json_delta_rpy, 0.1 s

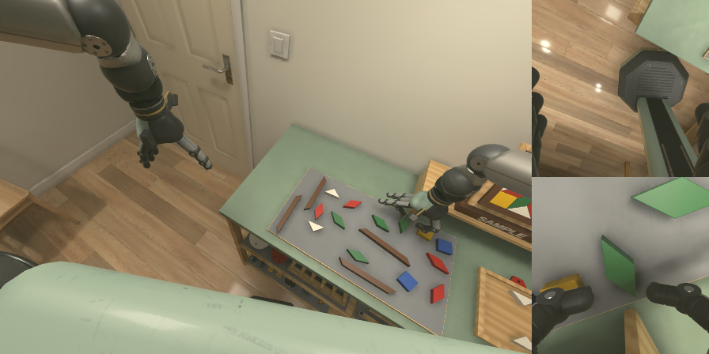R 506 -412 57, 0 0 -100, 68 73 1, 40, tips 0 -30 129, 23 101 131, 0 28 131, -23 98 133. L 426 287 321, 0 0 -100, 0 -100 0, 126, tips 0 76 145, 23 -74 147, 0 -74 147, -23 -74 147. Base. Camera 126 12 735, 57 10 -82, 17 -99 0

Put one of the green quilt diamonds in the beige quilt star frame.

{"right": {"position": {"x": -0.1, "y": 0.0, "z": -3.1}, "grip": 0.28, "thumb": {"thumb_x": 0.0, "thumb_y": 4.0, "thumb_z": -0.1}, "middle": {"middle_x": 0.0, "middle_y": -3.1, "middle_z": 0.1}}}
